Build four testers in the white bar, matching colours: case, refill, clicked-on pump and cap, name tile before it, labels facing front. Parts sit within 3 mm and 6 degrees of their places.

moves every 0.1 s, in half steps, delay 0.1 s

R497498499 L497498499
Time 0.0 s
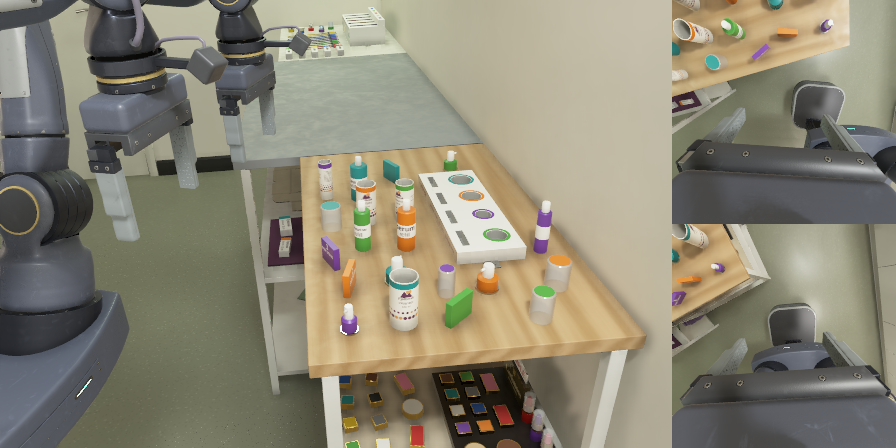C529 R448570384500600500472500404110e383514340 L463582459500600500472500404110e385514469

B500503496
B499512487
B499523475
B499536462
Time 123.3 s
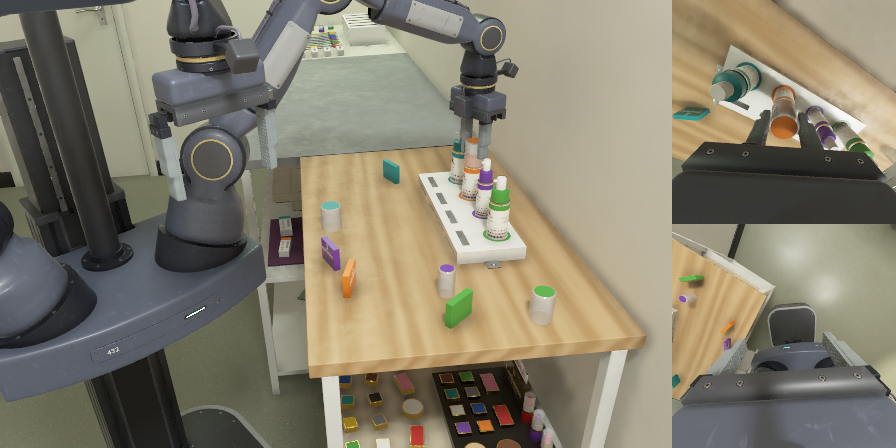C529 R463570400500600500423500436110e385514401 L563615520500600500548500412038e492529502

L496532500
L496526500
L496512500
L496496500
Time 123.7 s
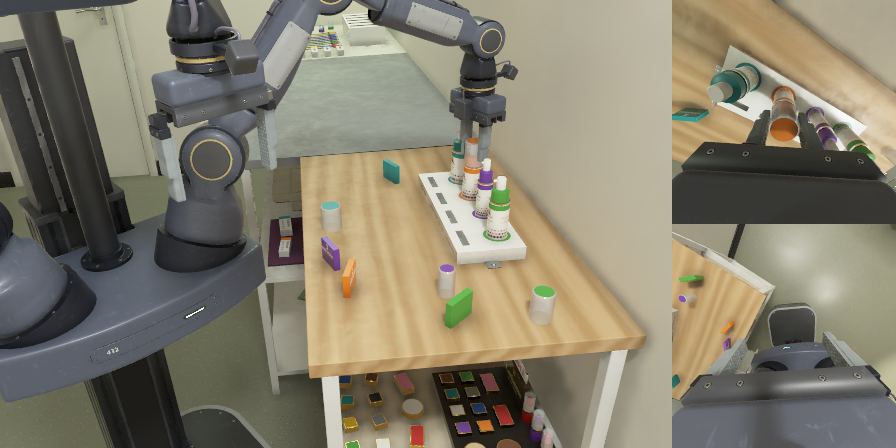C529 R463571400500600500423500436110e385514401 L563616520501600500548500412038e492529502

L496484500
L496474500
L495476498
hold
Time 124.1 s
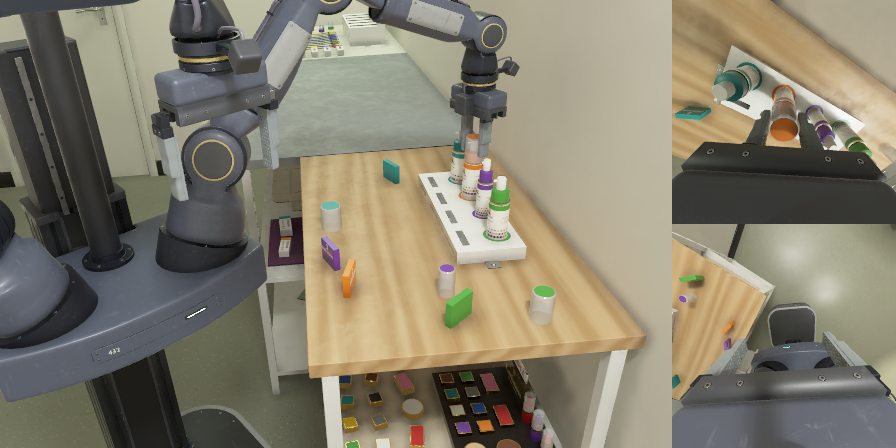C529 R463571401500600500423500436110e385514401 L563614520500600500548500412038e491528502

L497496499
hold
hold
hold
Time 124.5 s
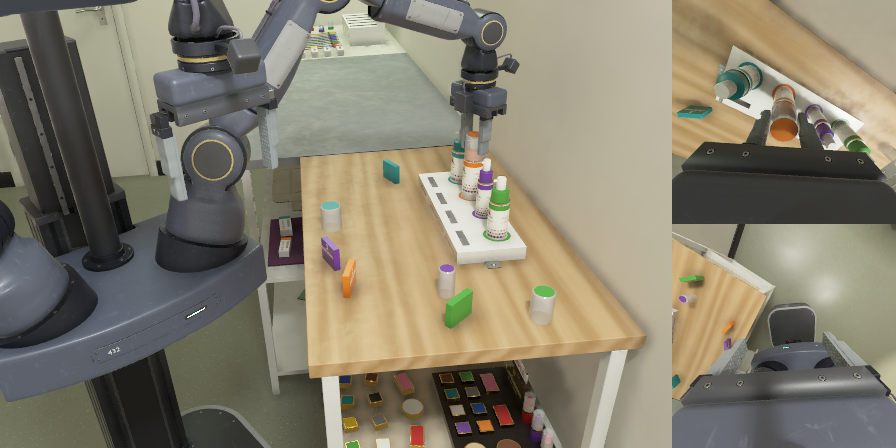C529 R463571401500600500423500436110e385514401 L563613520500600500548500412038e491528502

L497508499e504506509
L497520499498500501514
L496518500
hold
hold
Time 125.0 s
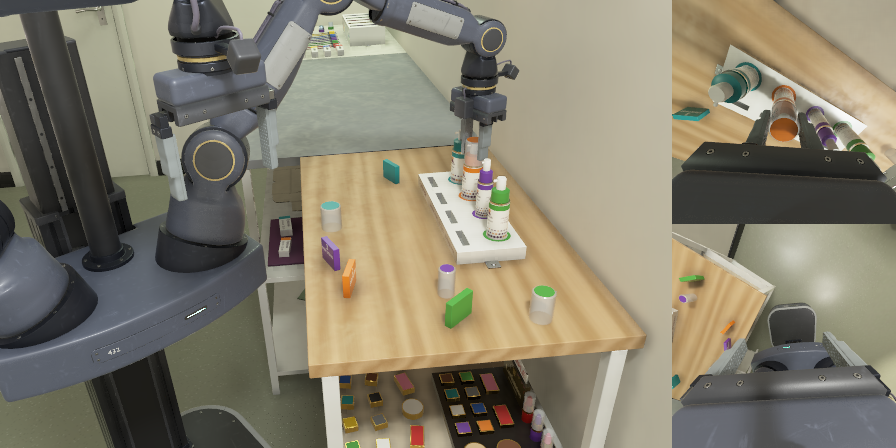C529 R463571401500600500423500436110e385514401 L563616520499600500548500412038e492529503

hold
hold
L498496501
L498484501
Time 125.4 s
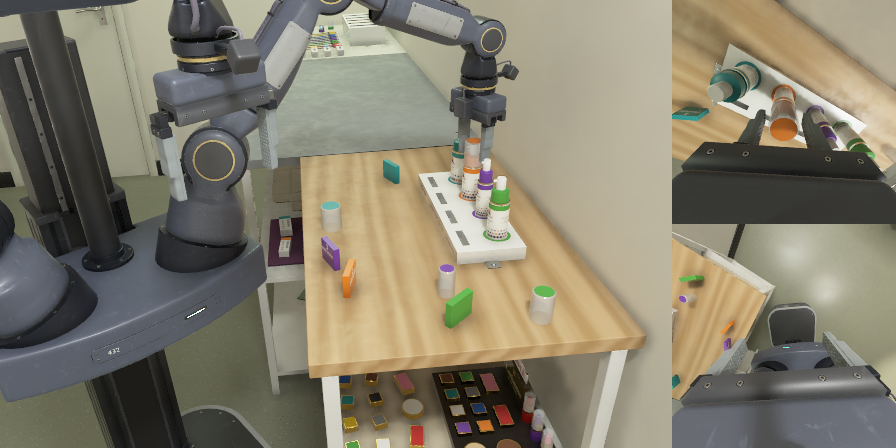C529 R463571401500600500423500436110e385514401 L562616520499600499548499412052e492529503

L497470499
L496444500
L497430497500500500494
L491440480
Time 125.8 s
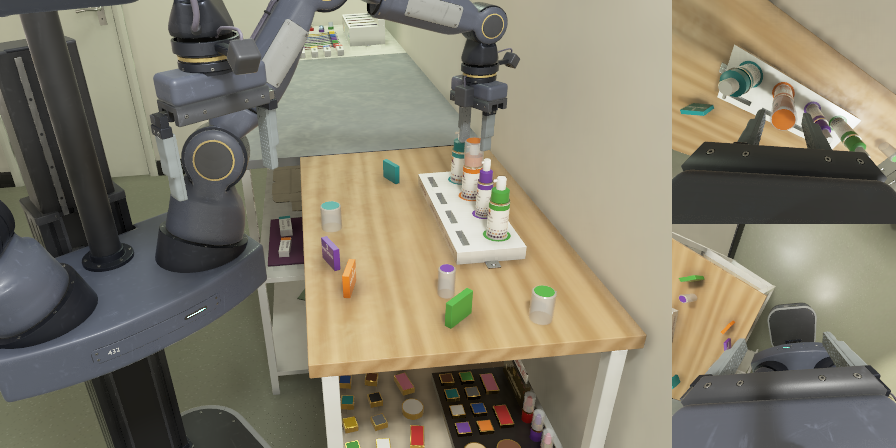C529 R463571401500600500423500436110e385514401 L563608520500600499548499412052e490528503

L482466456
L469488419
L460496389
L453498370502500499500
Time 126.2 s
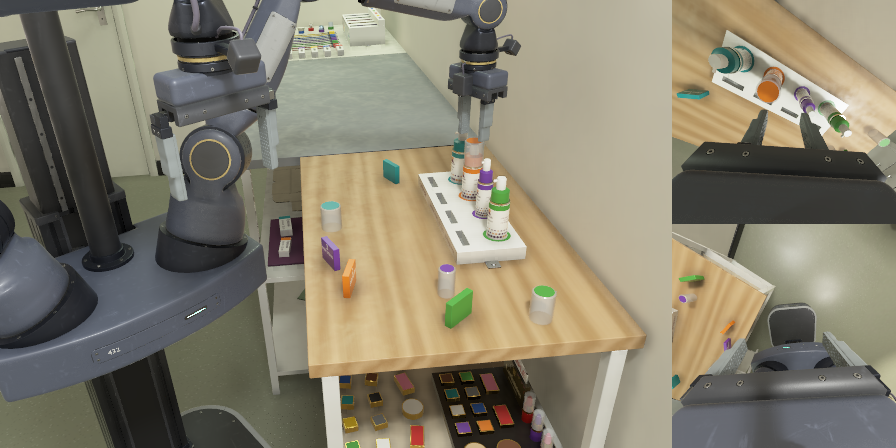C529 R463571401500600500423500436110e385514401 L557602504499600499548500412046e482522500

L449498367
L449498365
L451504366
L450524364
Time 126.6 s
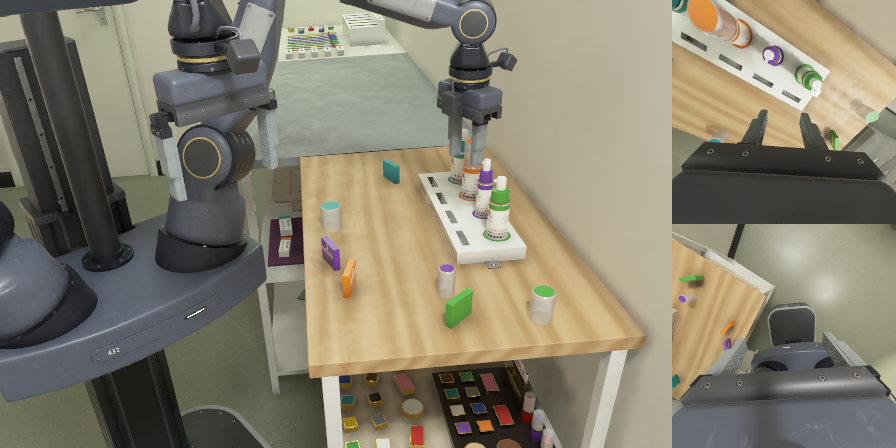C529 R463571401500600500423500436110e385514401 L549602480500600500548500412046e477519498

L450546364
L455568373
L459582387
L468586422
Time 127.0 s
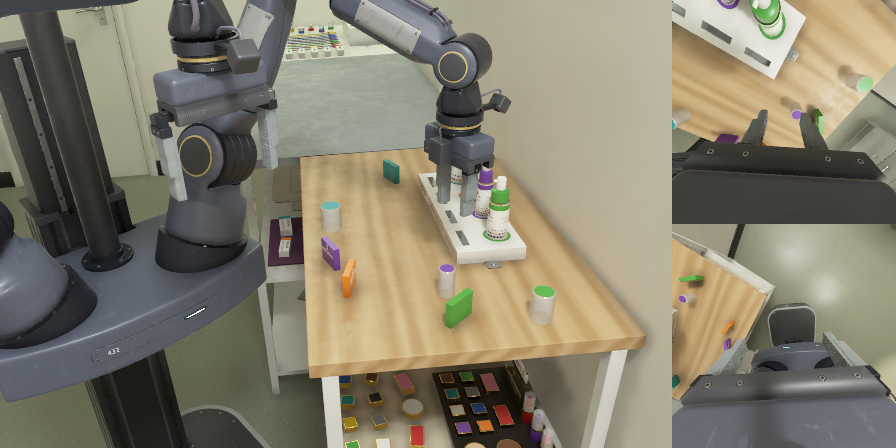C529 R463571401500600500423500436110e385514401 L540614452500600500548501412046e480520492

L480580456
L492556484
L496532495
L499510503
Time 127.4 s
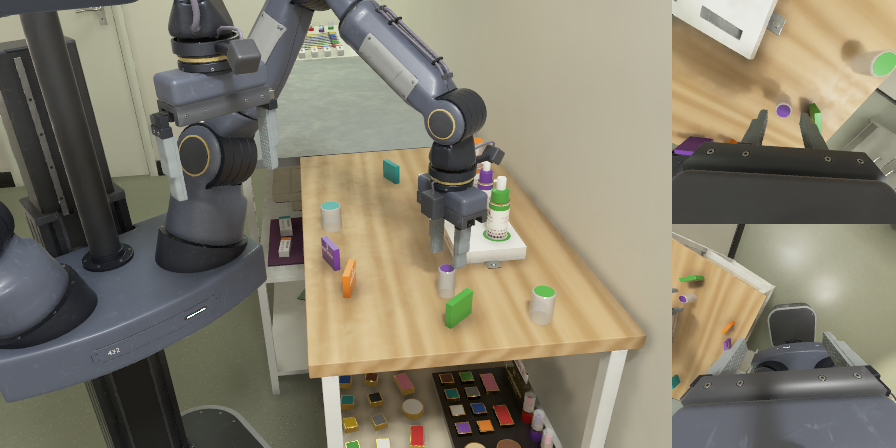C529 R463571401500600500423500436110e385514401 L536628443499600500548500412046e488524485

hold
L498498501
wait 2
L498502501
L496508502
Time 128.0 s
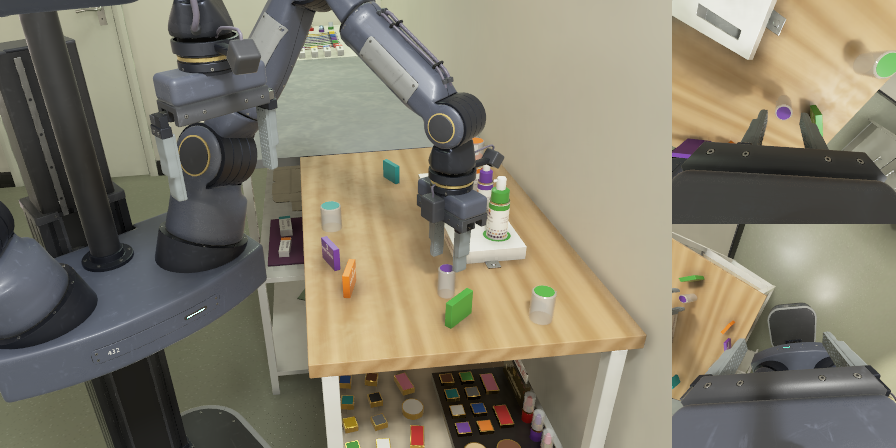C529 R463571401500600500423500436110e385514401 L536629443500600500548500412046e488524484

L496520502
L497532499e518512496
L497538499
L498538501499500498495
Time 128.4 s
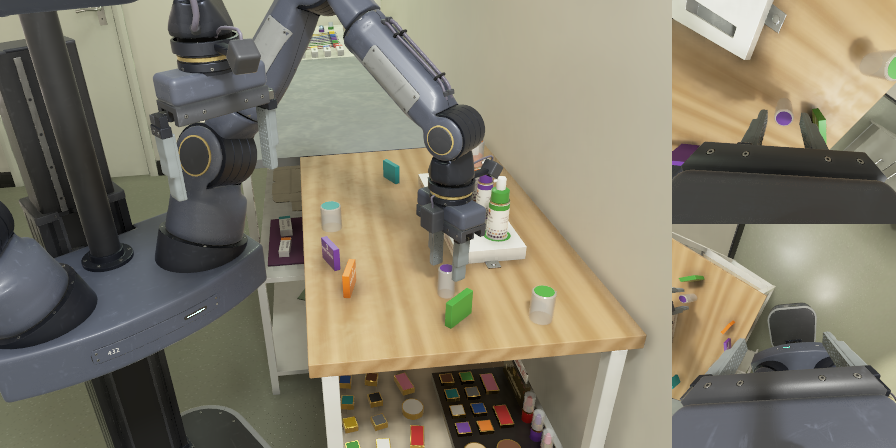C529 R463571401500600500423500436110e385514401 L536635443500600500548500412046e491526484

L496528502
L498512501
hold
L497500499500500500495
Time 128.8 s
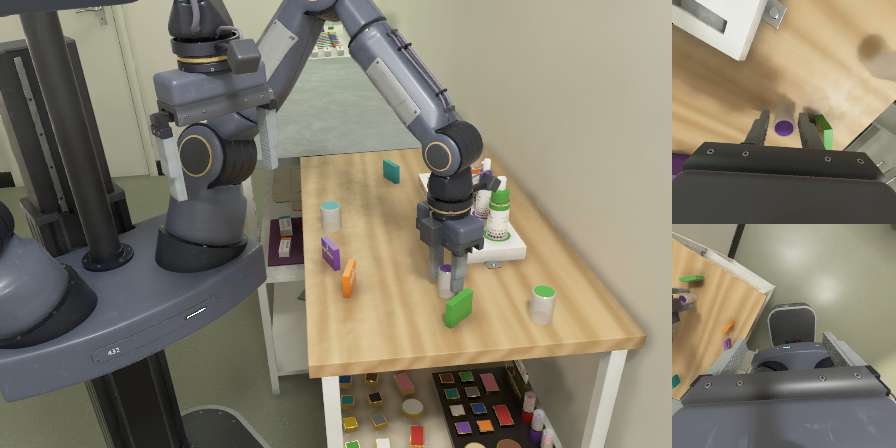C529 R463571401500600500423500436110e385514401 L536640443500600500548500412041e493528482

hold
L497498499500500500495
hold
L498498501500500500495
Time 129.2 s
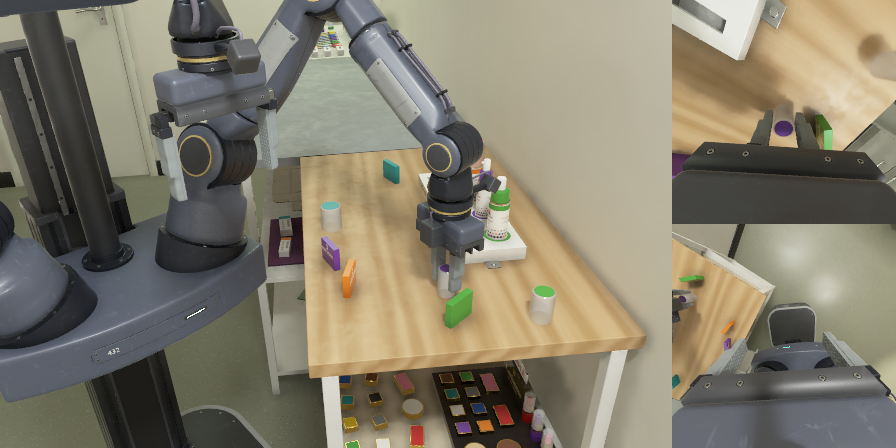C529 R463571401500600500423500436110e385514401 L536640443500600500548500412031e494528482

hold
L499498503500500500495
L502488508
L507474521
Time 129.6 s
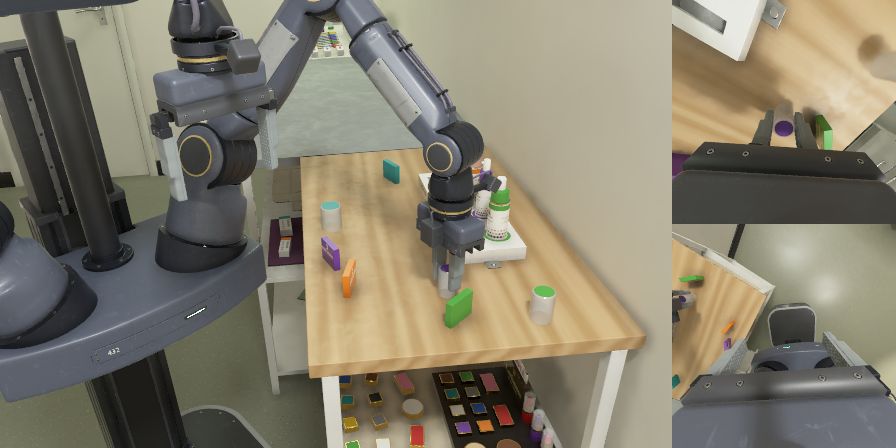C529 R463571401500600500423500436110e385514401 L537640444500600500548500412028e494528482

L523442551
L540410587
L552388613
L556380622
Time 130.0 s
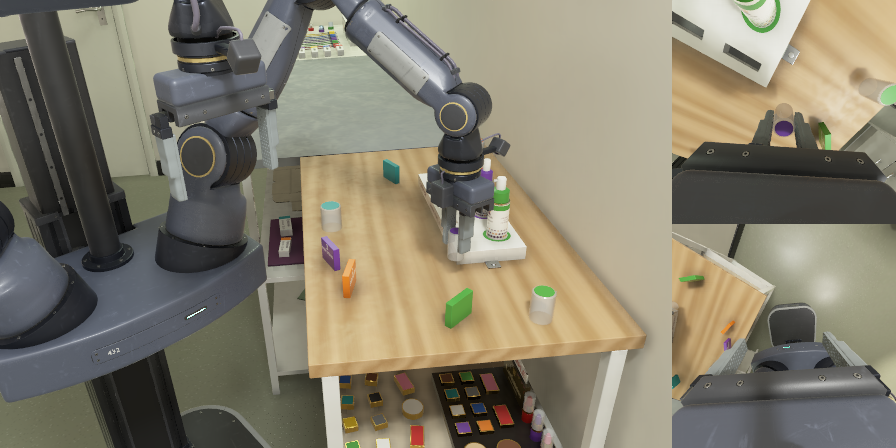C529 R463571401500600500423500436110e385514401 L543626457500600499548499412028e488524489

L559382623
L559390623
L558416621
L555448614
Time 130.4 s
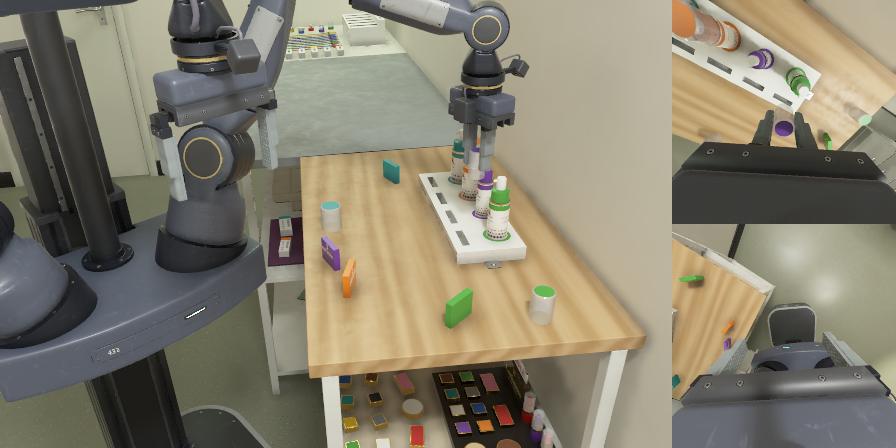C529 R463571401500600500423500436110e385514401 L556602483500600499548499412028e482521497

L542482586
L525508554
L509522524
L499524507
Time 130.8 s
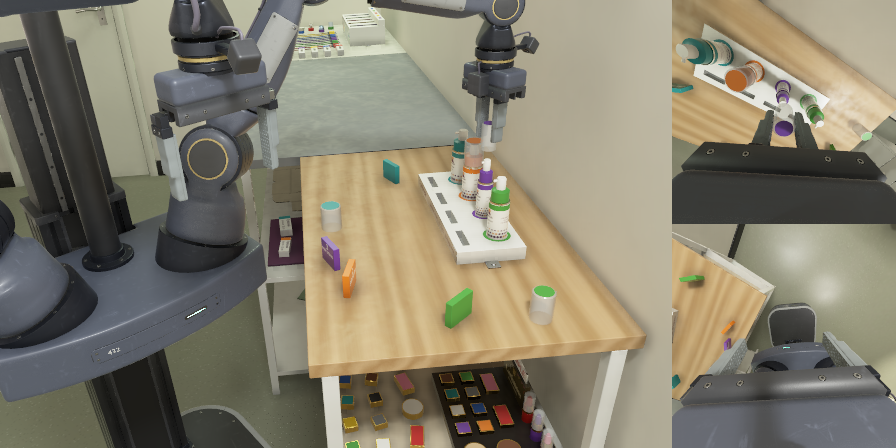C529 R463571401500600500423500436110e385514401 L564600499500600499548500412028e487524498

L497514499
L497504499
hold
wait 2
L497504499
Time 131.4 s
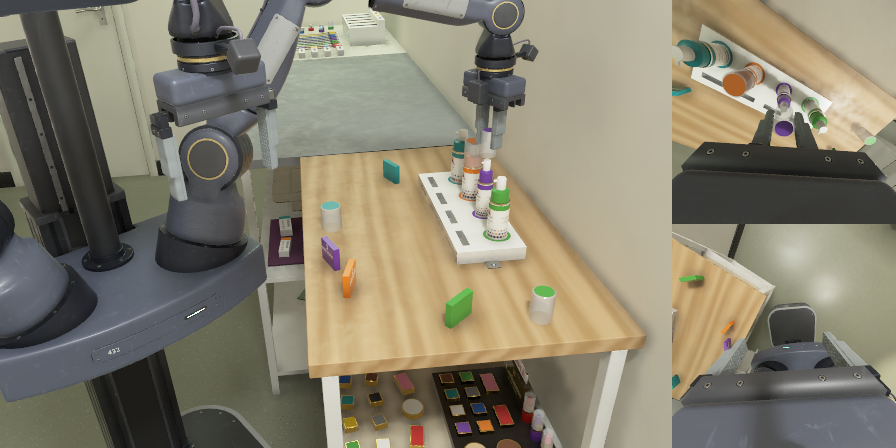C529 R463571401500600500423500436110e385514401 L564602499500600500548500412028e488525498

L497510499
L496518502
L496524502
L497524499
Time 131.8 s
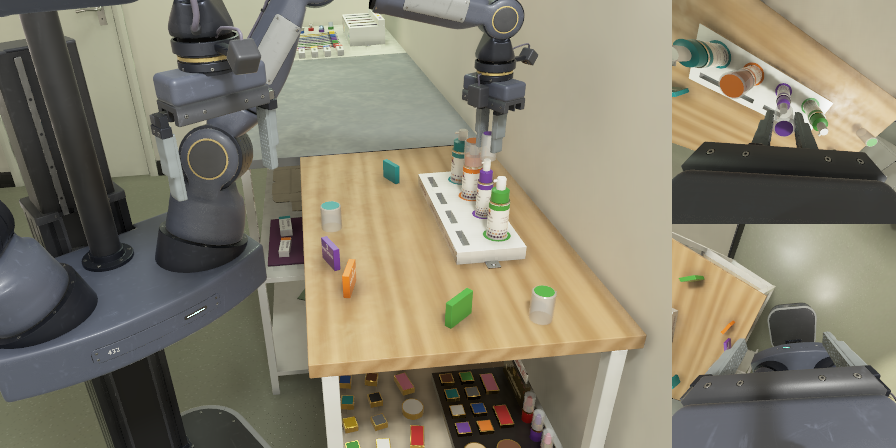C529 R463571401500600500423500436110e385514401 L564605499500600500548500412028e488525498

L497520499
L498516501
L496514502
L496510500
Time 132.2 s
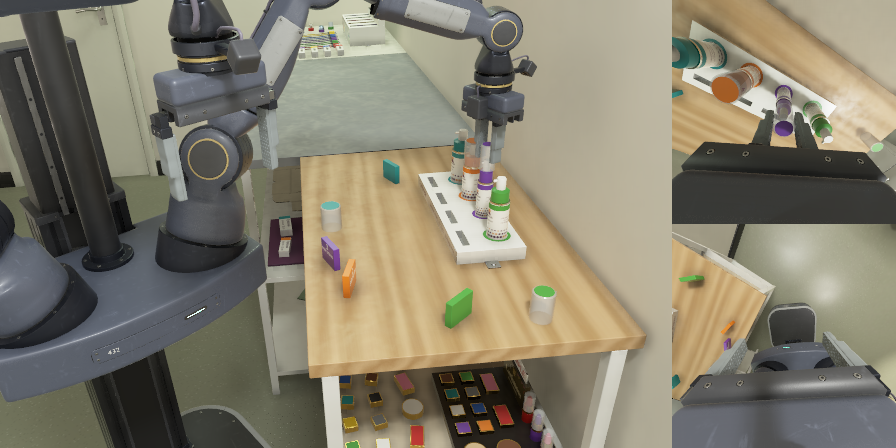C529 R463571401500600500423500436110e385514401 L564610499500600500548500412028e490526498

L497508499
L497504499
hold
hold
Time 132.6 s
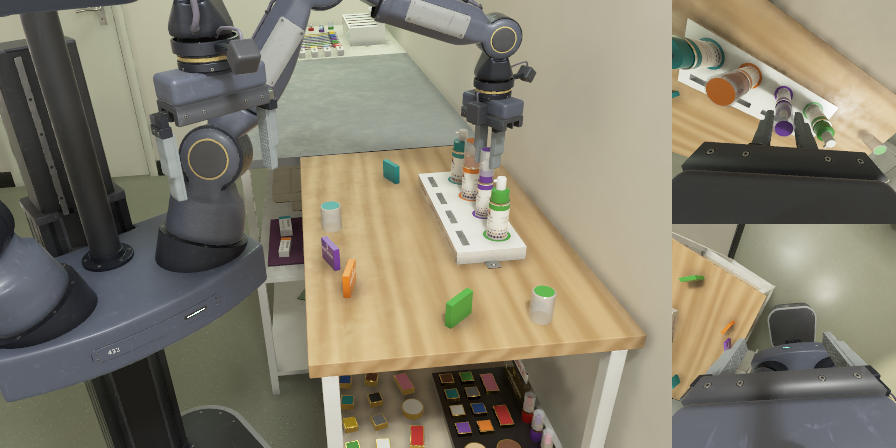C529 R463571401500600500423500436110e385514401 L564612499500600500548500412028e490527498

L498498501
L498500501500498500504
L498508501
L497518499
L496522500
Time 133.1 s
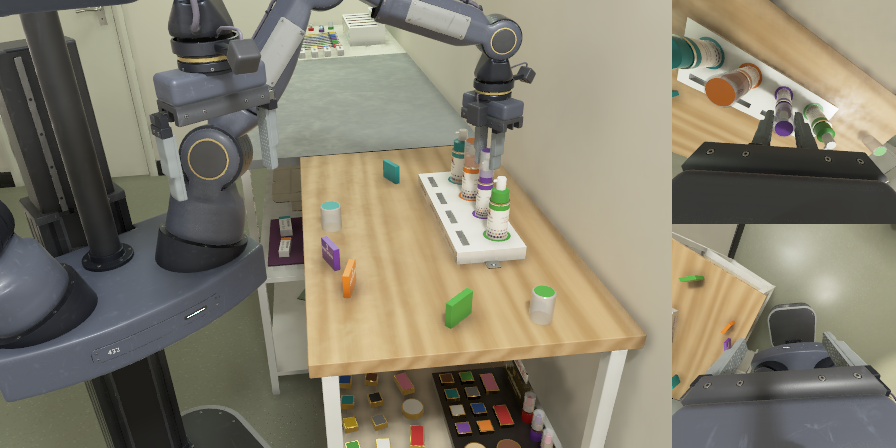C529 R463571401500600500423500436110e385514401 L564613499500600500549500413028e490527498

L496522502
L496524502
L498530501
L498532501
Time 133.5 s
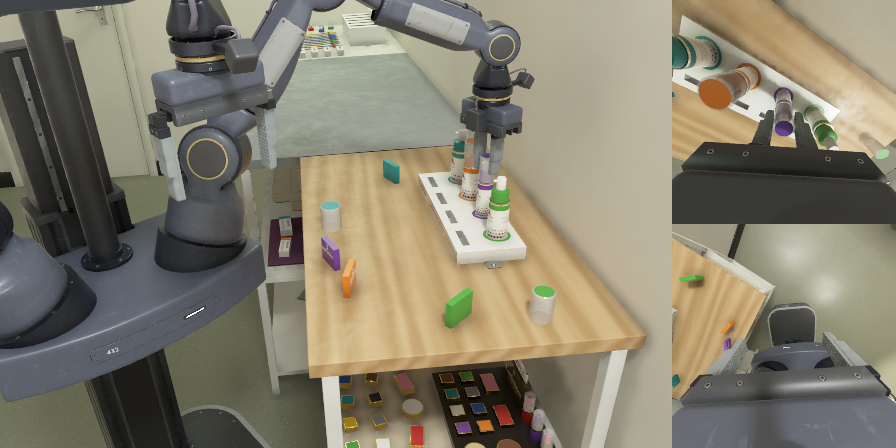C529 R463570400500600500423500436110e385514401 L564615499501600499549499413028e491527498

L496526500
L496512500
L496496500
L496484500
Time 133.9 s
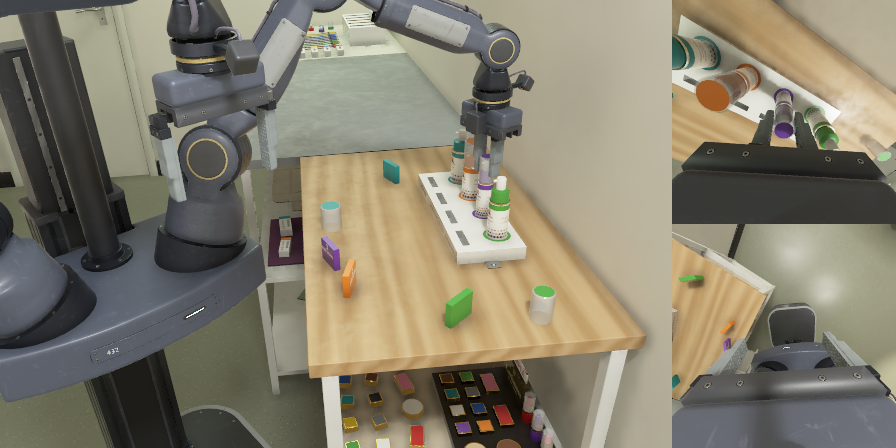C529 R463571400500600500423500436110e385514401 L564616499501600500549500413028e491528498

L496474500
L496478500
L496488500
hold
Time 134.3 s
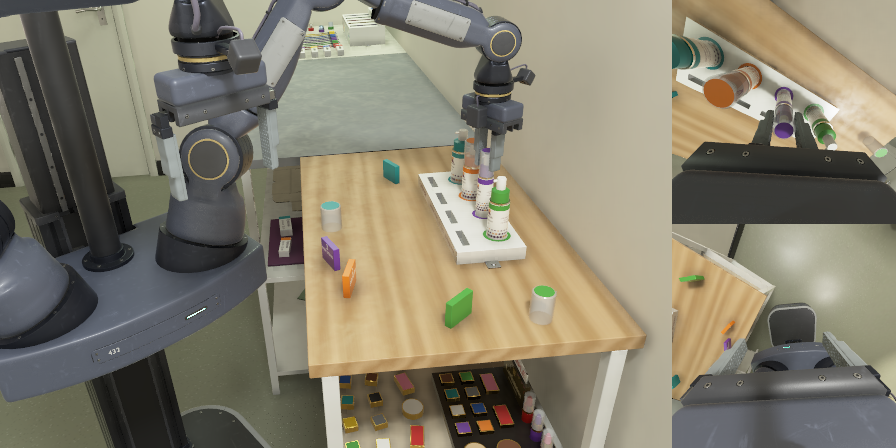C529 R463570401500600500423500436110e385514401 L564613499500600500549500413028e490527498

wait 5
L495498498
hold
hold
hold
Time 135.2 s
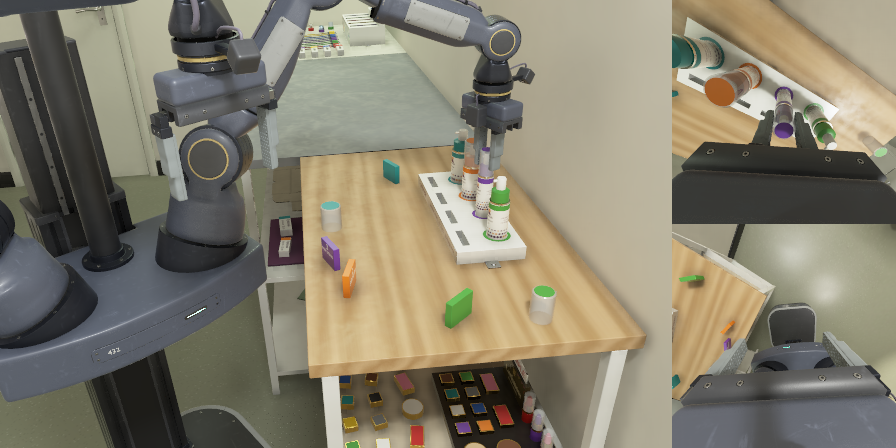C529 R463571401500600500423500436110e385514401 L564613499500600500549500413028e490527498

L496508500
L496518500498500501514
L496516500
hold
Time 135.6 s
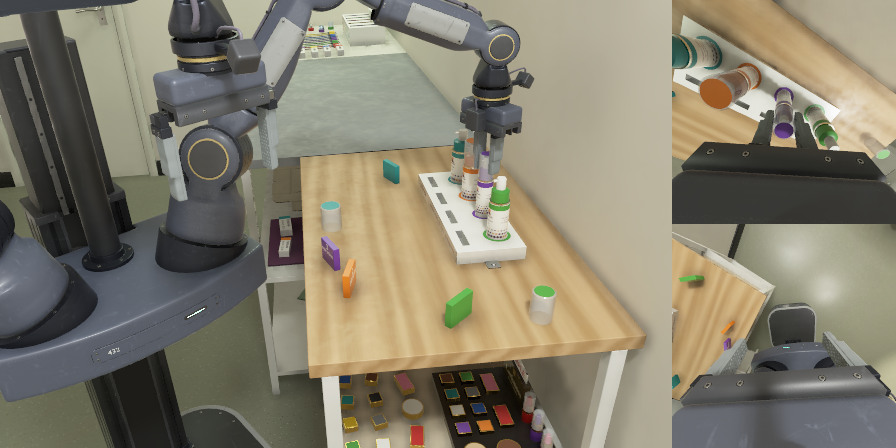C529 R463571401500600500423500436110e385514401 L564616499500600500549500413028e491527498

L497498499
hold
hold
L498496501
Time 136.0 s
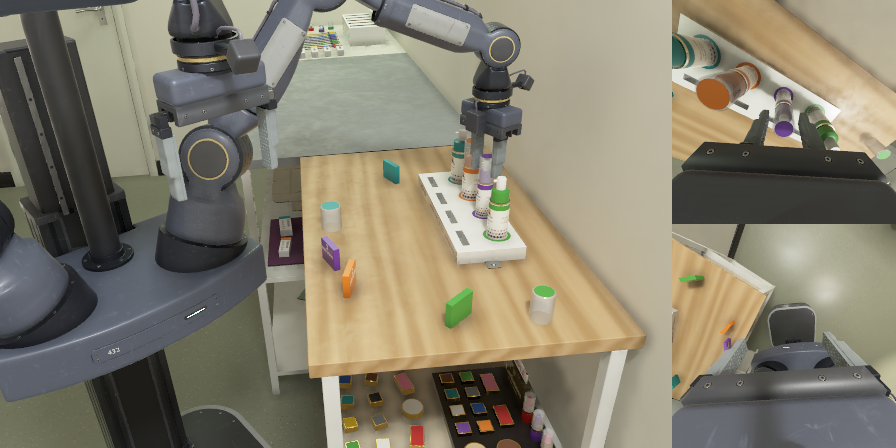C529 R463571401500600500423500436110e385514401 L564616499500600499549499413042e491527498

L496486502
L496472502
L497450499
L497438497502500499510
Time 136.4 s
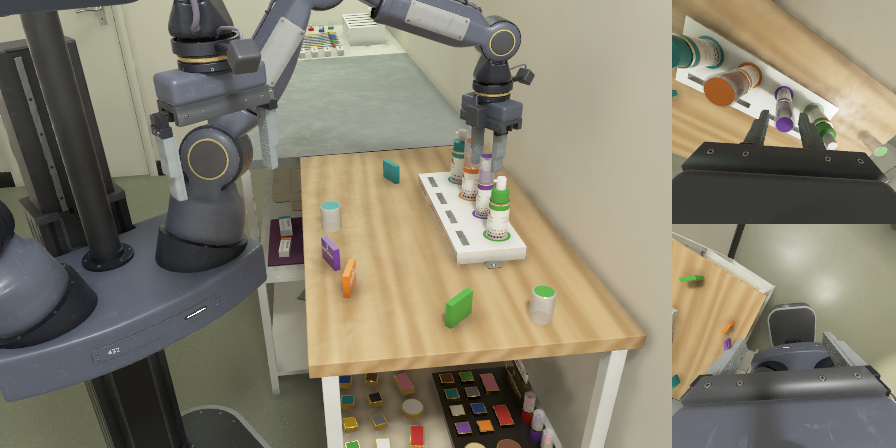C529 R463571401500600500423500436110e385514401 L564612499500600499549499413042e490527498

L498448492
L498474481500500500500
L502492446e506502495
L504496408
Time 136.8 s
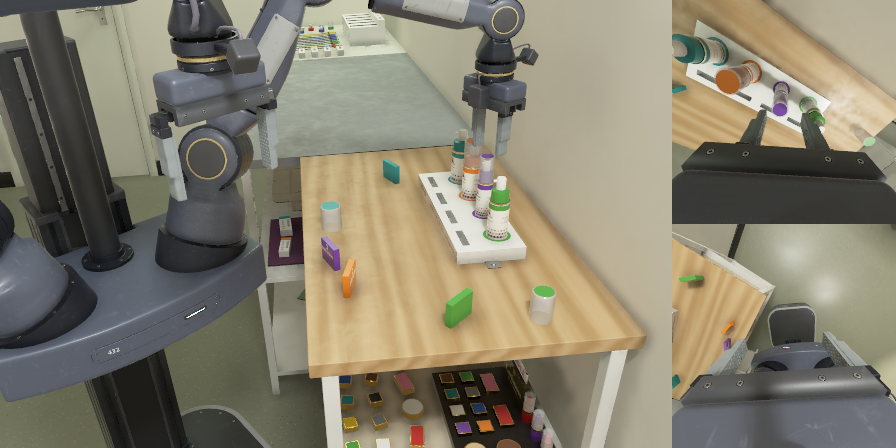C529 R463571401500600500423500436110e385514401 L564604496500600500549500413052e488525498

L505498383
L505498368
L507500362
L508504360
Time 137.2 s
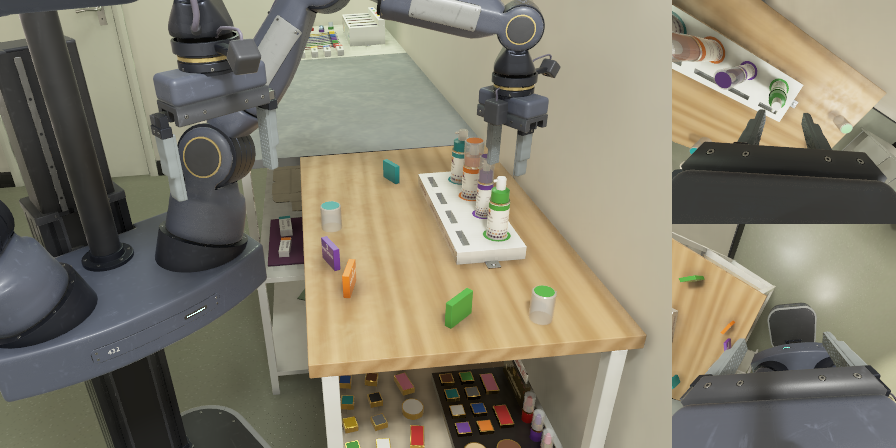C529 R463571400500600500423500436110e385514401 L566604471500600500549500413052e491526492

L509520362
L506538365
L506564365
L506578380
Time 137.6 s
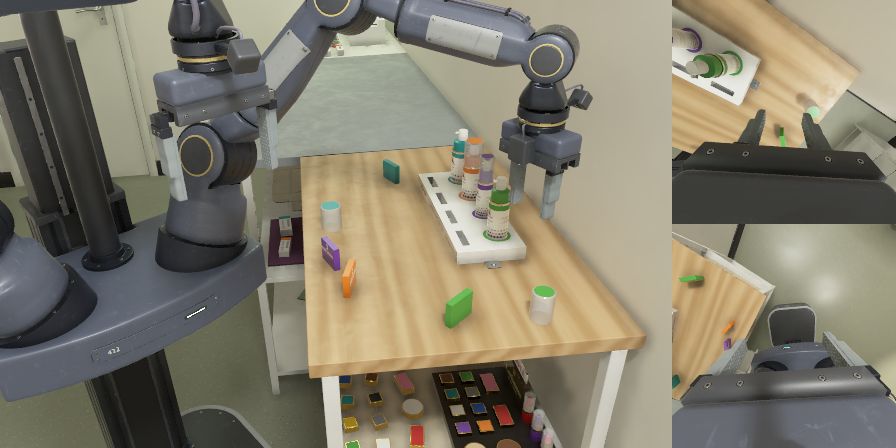C529 R463571401500600500423500436110e385514401 L568612438500600500549500413052e501536475

L504582412
L502576446
L499552478
L497528495
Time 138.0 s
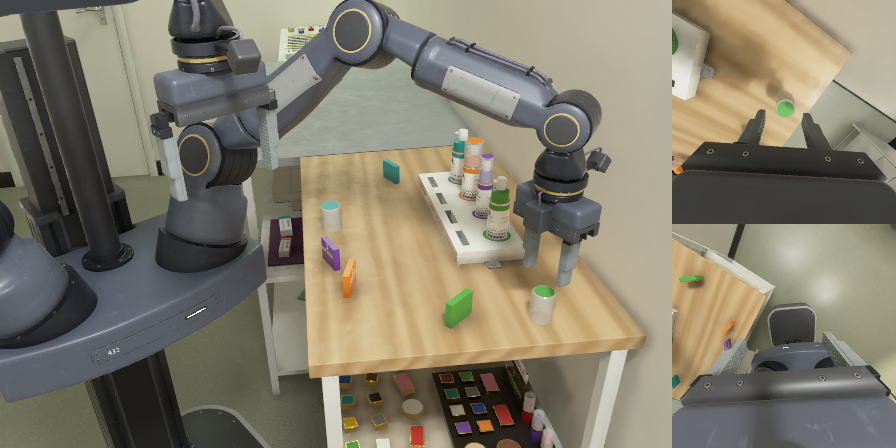C529 R463571400500600500423500436110e385514401 L569627425500600500549500413052e506543466

hold
hold
L498498501
hold
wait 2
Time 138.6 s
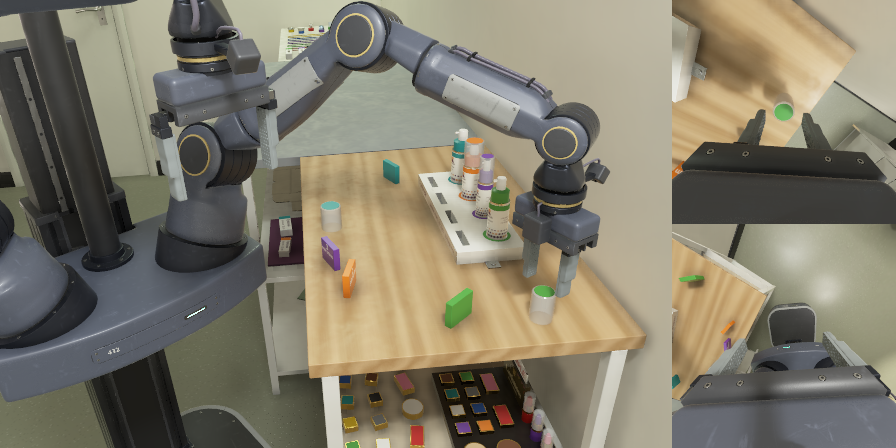C529 R463571401500600500423500436110e384514401 L569629424500600500549500413052e507545465

L498500501
L498506501
L496520502
L496532502
L496540502
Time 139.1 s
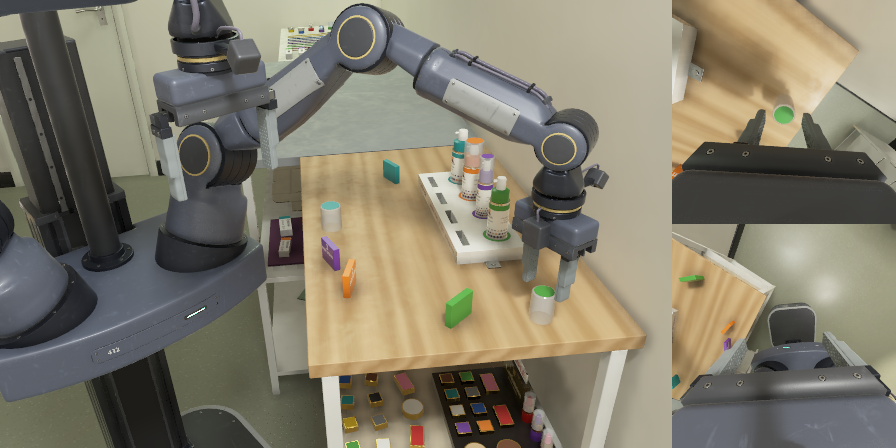C529 R463571401500600500423500436110e385514401 L569632425500600500549500413052e508545465

L497538499500500500495e513520499
L497526499e511516499
L497512499e506510499
hold
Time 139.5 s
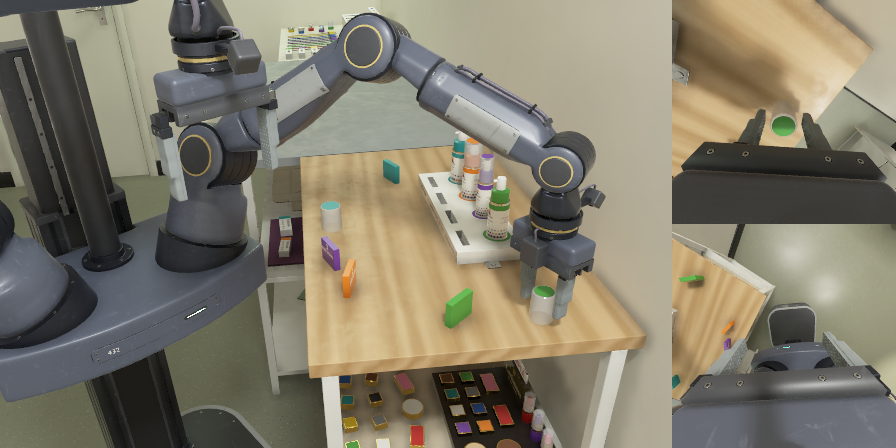C529 R463571401500600500423500436110e385514401 L569639424500600500549500413052e510549465

hold
L498498501502500499495
hold
L498498501500502500495
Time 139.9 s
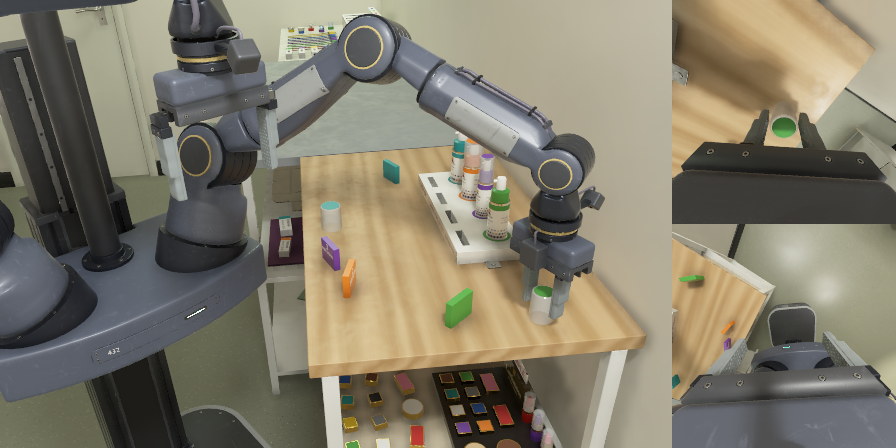C529 R463571401500600500423500436110e384514401 L569640425500600500549500413042e510549465

hold
L496496502499500498495
hold
L497498499500500500495
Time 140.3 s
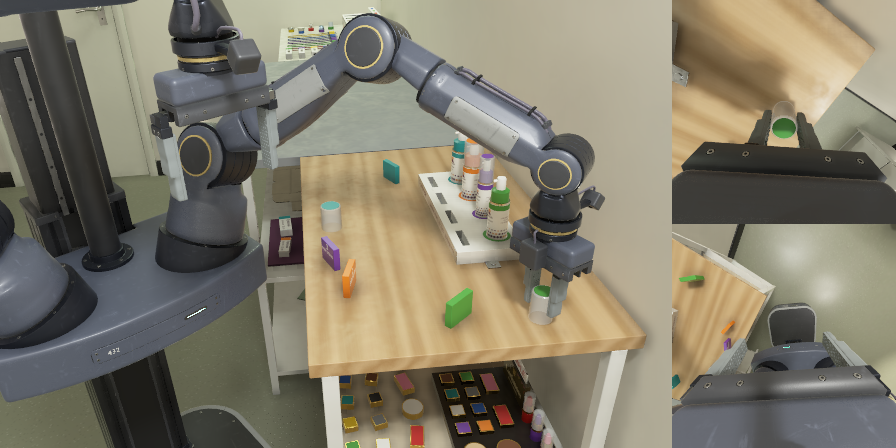C529 R463571401500600500423500436110e385514401 L569640425500600500548500412035e510549465

hold
L498498501500500500495
hold
L496486502500500500505
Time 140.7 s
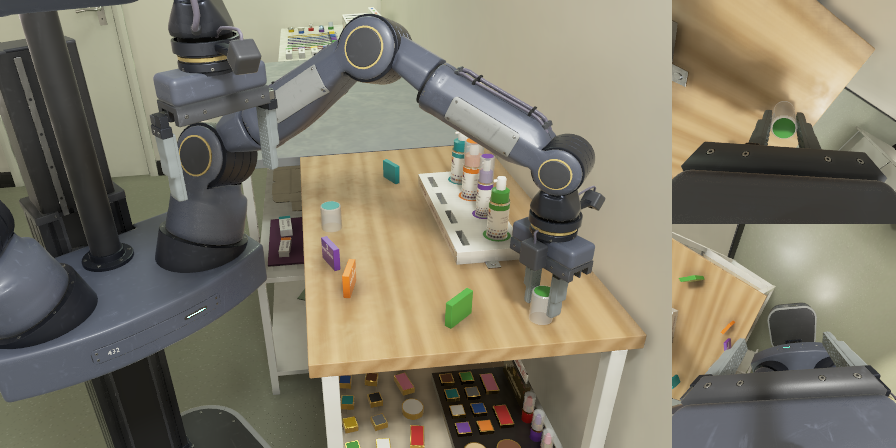C529 R463571401500600500423500436110e385514401 L569640425500600500548500412034e510549465

L496472506
L496440528
L494410558
L492386596
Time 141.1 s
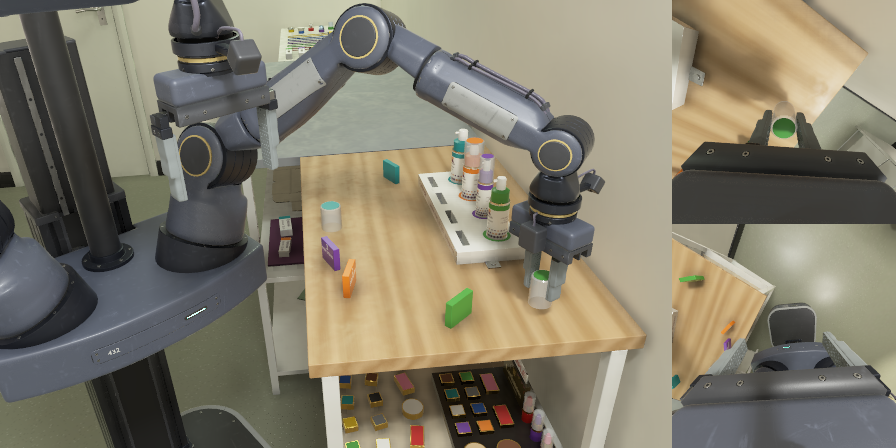C529 R463571400500600500423500436110e384514401 L569631429500600500548500412033e508546467

L488380622
L486380636
L485388639
L488414636
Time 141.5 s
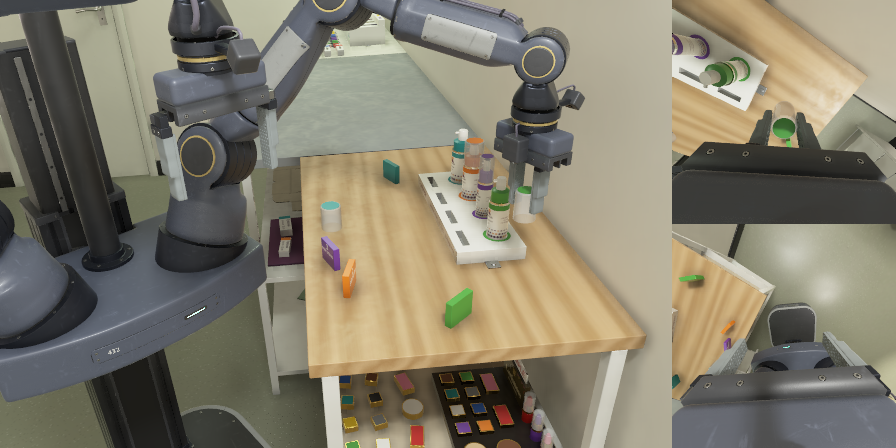C529 R463571401500600500423500436110e385514401 L567607454500600500548499412033e498532482

L489446624
L490484588502500499505
L494508554
L497520521
